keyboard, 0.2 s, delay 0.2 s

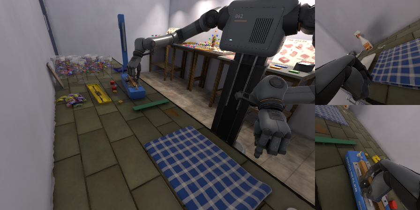R -129 321 892, 2 100 2, -48 3 -88, 15, tips 17 25 123, 25 67 125, 6 44 67, -13 42 59. L 318 323 293, -10 94 -32, 31 34 89, 0, tips 24 -44 81, 24 -47 124, 6 -44 75, -13 -41 67. Base. Camera 395, 2 50 87, 100 -4 0

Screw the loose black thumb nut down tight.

R> r8 e1 middle 0 0 1 ring 0 0 1
